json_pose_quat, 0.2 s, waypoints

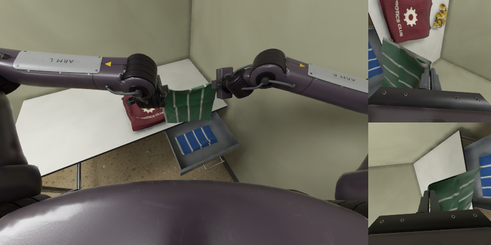R 582 -143 1186, 77 13 -63, -62 -11 -78, 3. L 541 105 1186, 80 3 -60, 58 22 78, 3. Base. Head 0 57. Camera 127 0 1566, 54 0 -84, 0 -100 0
{"right": {"position": [0.582, -0.143, 1.186], "rotation": [0.329, -0.689, 0.582, -0.281], "gripper": 0.003}, "left": {"position": [0.541, 0.105, 1.186], "rotation": [0.340, 0.555, 0.702, 0.289], "gripper": 0.003}, "base": [0.000, 0.000, 0.000], "head": [0.001, 1.001]}

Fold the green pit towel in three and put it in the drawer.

{"right": {"position": [0.582, -0.147, 1.179], "rotation": [0.336, -0.704, 0.564, -0.272], "gripper": 0.005}, "left": {"position": [0.530, 0.097, 1.179], "rotation": [0.347, 0.528, 0.721, 0.285], "gripper": 0.006}}
